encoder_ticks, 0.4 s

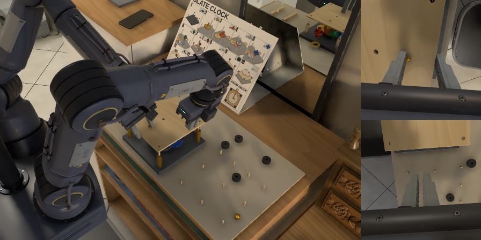R joints 17 10 11 98 -7 72 -94, 411 -266 223, -1 26 -97, 100 2 0, 6. L joints -41 45 20 101 -45 55 -4, 350 -122 126, 23 -1 -97, -97 0 -23, 43. Torso joints 480. Base. Camera -46 -748 914, 46 53 -71, 76 -65 1
2239,2159,2175,3166,1965,2867,974,6,1586,2555,2274,3197,1533,2679,2004,43,480,0,0,2048

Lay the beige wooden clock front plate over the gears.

2239,2159,2175,3167,1965,2867,974,8,1584,2566,2265,3204,1521,2662,2016,33,480,0,0,2048
